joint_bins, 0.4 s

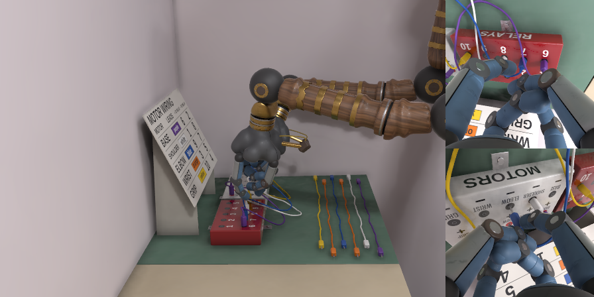R joints 19 4 -8 91 31 -75 -59, 676 -222 83, 42 42 -81, 57 57 59, 0, tips 0 18 150, 12 1 177, 0 -24 111, -17 -1 179. L joints 2 11 -18 94 11 -91 -28, 653 65 118, 18 -19 -97, -68 68 -26, 0, tips 0 -11 161, 20 0 179, 0 25 113, -20 0 179. Torso joints 604. Base. Camera 522 1474 600, 14 -96 -25, -99 -12 -6

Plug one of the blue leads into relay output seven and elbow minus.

128 126 128 129 127 128 127 0 128 128 128 128 128 128 128 128 128 128 128 128 128 128 128 128 128 128 128 1 128 127 126 128 128 128 128 128 128 128 128 128 128 128 128 128
